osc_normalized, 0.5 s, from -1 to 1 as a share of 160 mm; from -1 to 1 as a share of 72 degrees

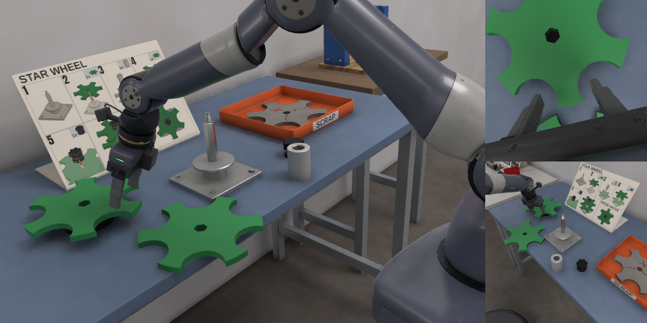R 625 357 76, 29 24 -93, 65 -76 0, 72. Base. Camera -202 621 519, 75 -50 -43, -59 -80 -9

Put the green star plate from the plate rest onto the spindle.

[0.010, 0.024, -0.180, 0.003, 0.006, -0.014, -0.30, 0.000, 0.000, 0.000]
